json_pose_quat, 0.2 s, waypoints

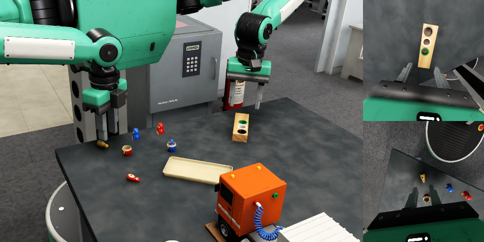R 384 -208 51, 0 0 -100, -45 89 0, 30. L 463 171 64, -1 1 -100, -75 -66 0, 59. Camera 1129 -556 517, -70 54 -47, 59 81 4
{"right": {"position": [0.384, -0.208, 0.051], "rotation": [0.001, -0.233, 0.972, 0.001], "gripper": 0.030}, "left": {"position": [0.463, 0.171, 0.064], "rotation": [0.002, -0.912, 0.409, 0.004], "gripper": 0.059}}

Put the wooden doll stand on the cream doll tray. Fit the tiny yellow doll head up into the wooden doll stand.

{"right": {"position": [0.382, -0.207, 0.049]}, "left": {"position": [0.462, 0.171, 0.061], "rotation": [0.003, -0.915, 0.403, 0.005]}}
